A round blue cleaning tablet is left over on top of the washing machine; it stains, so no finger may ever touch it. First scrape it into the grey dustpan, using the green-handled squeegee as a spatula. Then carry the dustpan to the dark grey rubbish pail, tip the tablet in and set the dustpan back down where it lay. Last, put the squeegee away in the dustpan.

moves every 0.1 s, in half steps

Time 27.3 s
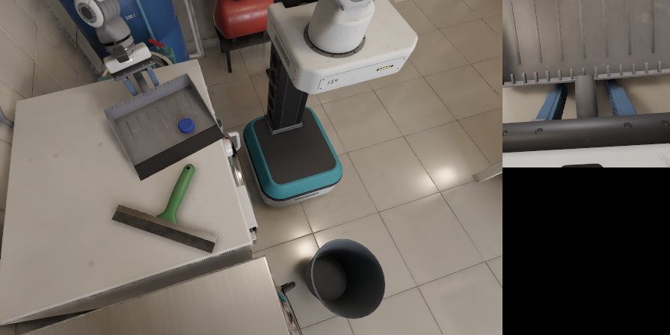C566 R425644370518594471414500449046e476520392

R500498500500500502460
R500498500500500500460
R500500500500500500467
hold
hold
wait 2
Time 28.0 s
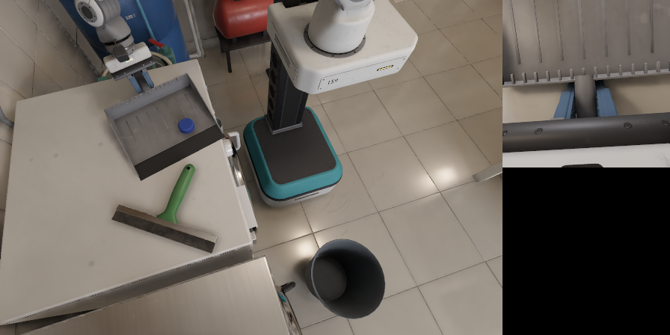C566 R425643370517594471414500449022e476519392

R506476497
R517452491500498498500
R543430478497498496500
R571424463495498495500
R594430452497498494500
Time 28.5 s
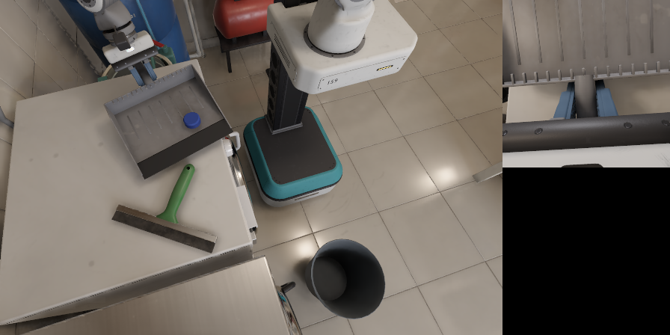C566 R434631366519594471415501448022e486509390

R607444446499496492500
R615458443499498492500
R617470441499500494500
R618478438501500496500
R620486438503502495500
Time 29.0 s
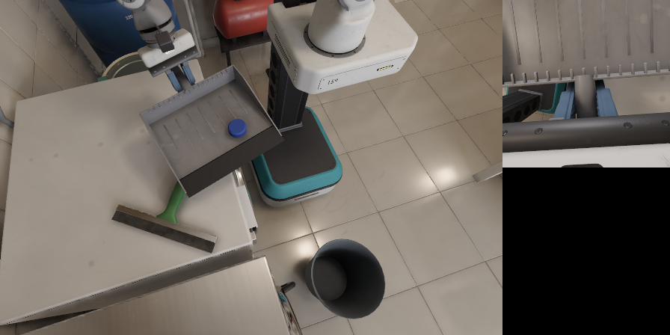C566 R465621350522594473415504447022e507494384

R618496438506504497500
R618502438506504499500
R619508440506506499500
R619512440508508501500
R617518443510508501500
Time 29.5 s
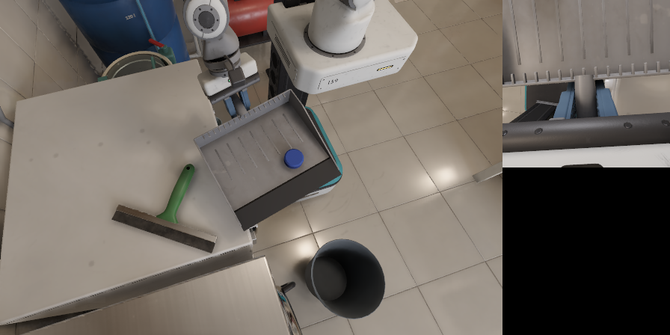C566 R497623333519596479412507453022e525488376

R617524445510510501500
R618532449510512501500
R618536451510514503500
R617540455512516502500
R617546459512516500500
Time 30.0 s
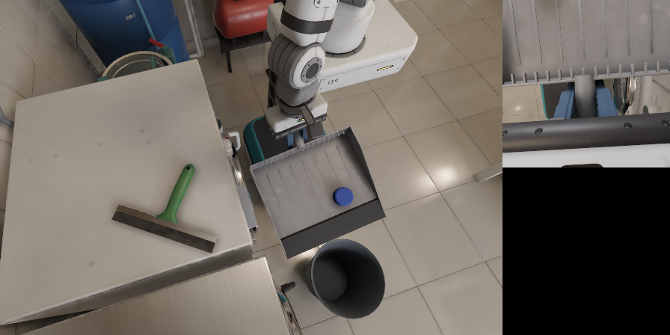C566 R528632319513599490406509466022e537490361

R616550461512518500500
R616554465512522500500
R617558469512524500500
R613562473512524500500
R612568476512526500500
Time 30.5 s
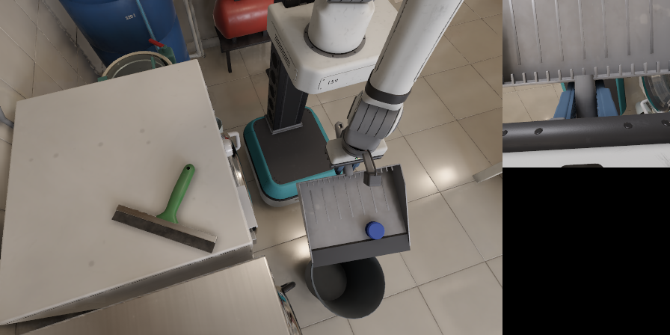C566 R559648311510600501401510487022e555502338

R612572478510530501500
R610574480510532501500
R609576482510532501500
R607580483508534499500
R605582483506536499500
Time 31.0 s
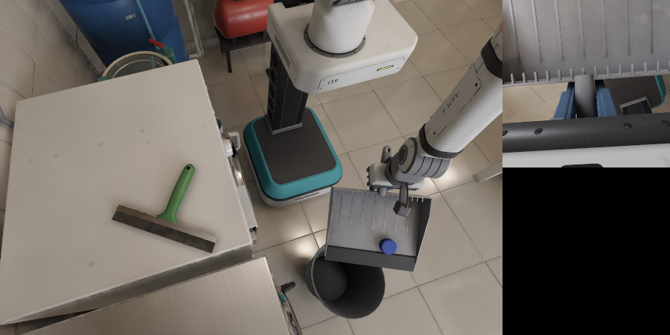C566 R588669306509599510402507518022e577521322

R603586485506538501500
R601590487504540501500
R597594488504540501500
R591596487504538501500
R581598488503536504500
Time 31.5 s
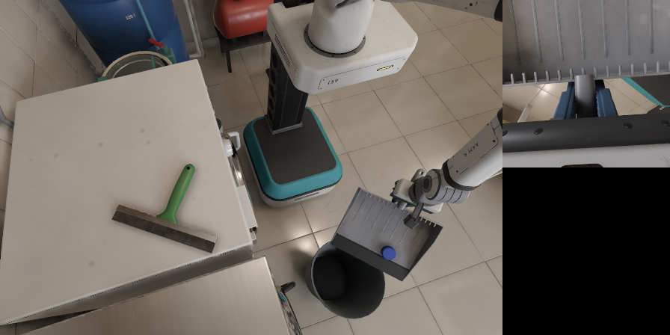C566 R615694303511598513415503552022e598547316

R569600490501532504500
R554592494500526502500
R536582495500518500500
R520566497498512500500
R510548499
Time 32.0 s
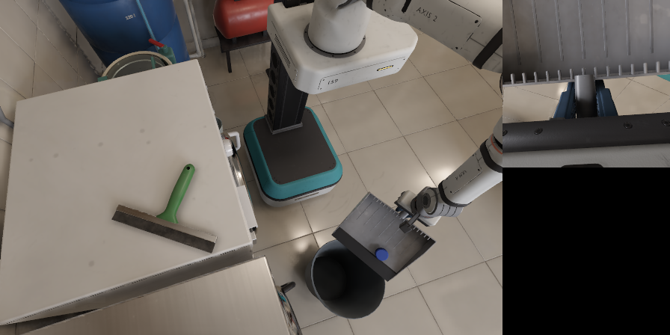C566 R628717301512598513428500569022e608571315

R504526499
hold
hold
hold
R490492489505500495500
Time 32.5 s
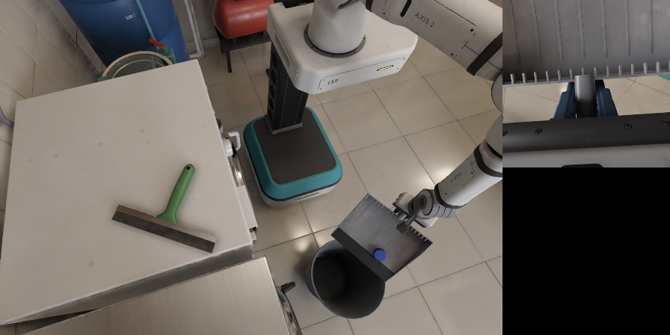C566 R628721301513598513428500569022e609574315

R480484477514500488500
R469478464523502478500
R461474455529502474500
R454472446532502469500
R447472443532500469500
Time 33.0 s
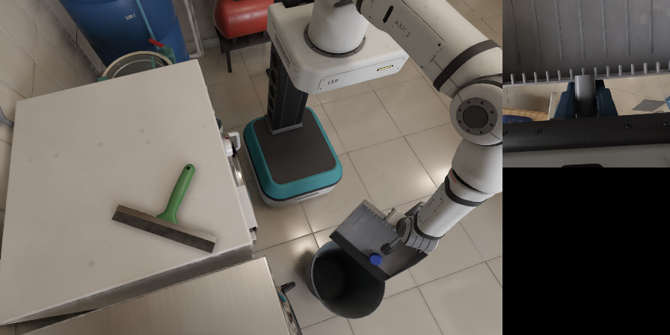C566 R620715291533588535428499570022e589579305

R445472441532500469500
R445476441530502469500
R450480447527502474500
R457484456523500478500
R467488466518500483500
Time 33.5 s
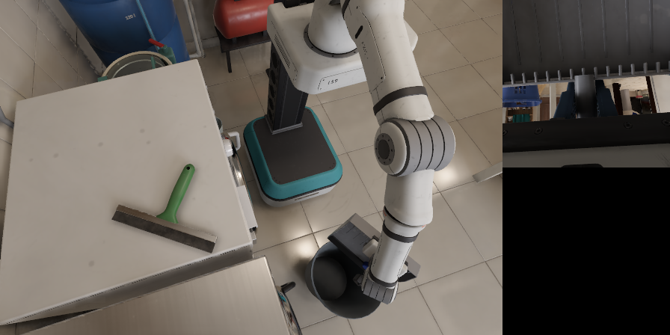C566 R605709276554563556428499570022e568600302

R476494477512500488500
R488496488505500493500
hold
hold
hold
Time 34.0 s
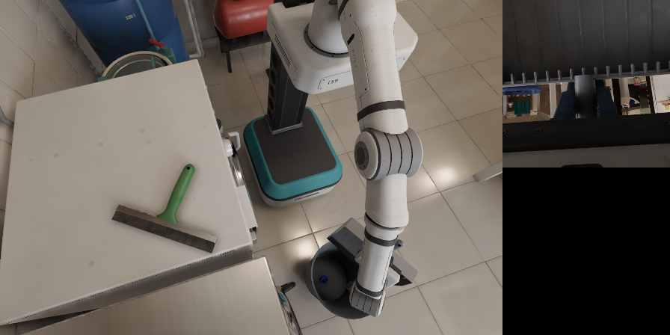C566 R602708273557557559428500570022e564609304

hold
hold
hold
hold
hold
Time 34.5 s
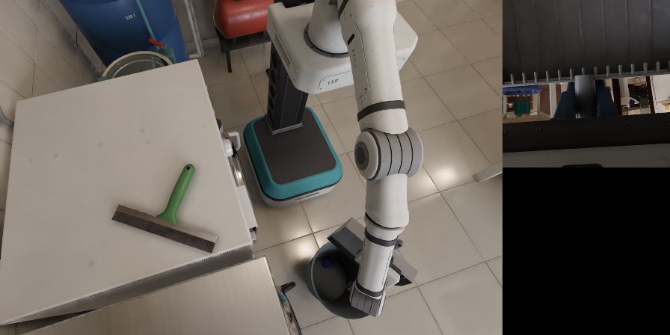C566 R602709273557557559428500570022e564609304

hold
R498470502
R495440505500502500500
R487412510501504504500
R479396519501504508500
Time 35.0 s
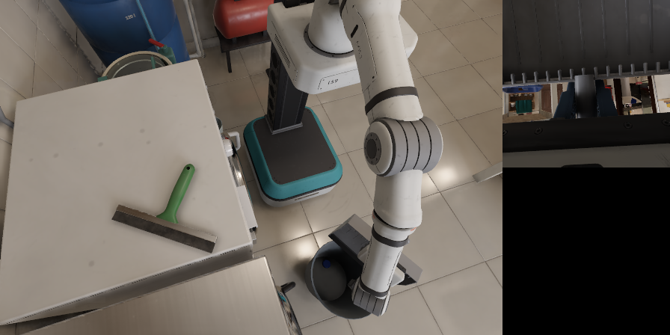C566 R601698275558557558430499571022e563593300

R470382527499504510500
R462376534498506512500
R457374539496506513500
R451376541496506515500
R448380544496506515500
